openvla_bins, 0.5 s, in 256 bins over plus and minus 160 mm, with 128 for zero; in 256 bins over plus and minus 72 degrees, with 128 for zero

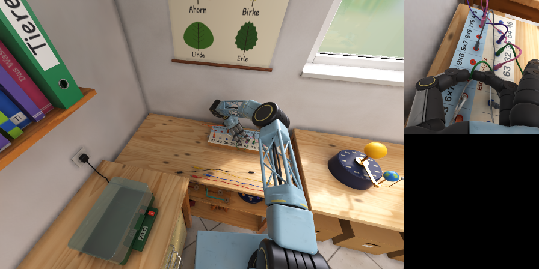R 295 -25 1215, 71 55 44, -4 66 -75, 2, tips 0 -16 158, 30 120 161, 0 9 159, -30 122 159. Base. Camera 933, 0 -70 -72

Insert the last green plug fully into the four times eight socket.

129 132 132 128 128 128 0 128 133 125 128 120 134 128 121 123 128 117 135 128 128 128
